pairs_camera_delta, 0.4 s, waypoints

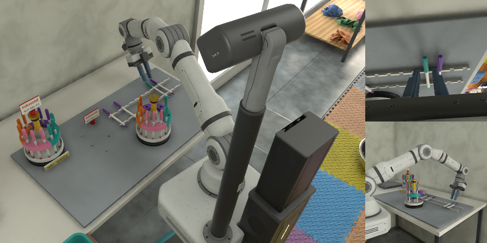R -157 -197 1562, 30 86 42, 65 -50 57, 22. Base. Camera 1033, 6 -71 -70

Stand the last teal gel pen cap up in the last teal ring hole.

position x=-2 y=+21 z=+19 | base forward=+0 left=+0 turn_left=+0.0
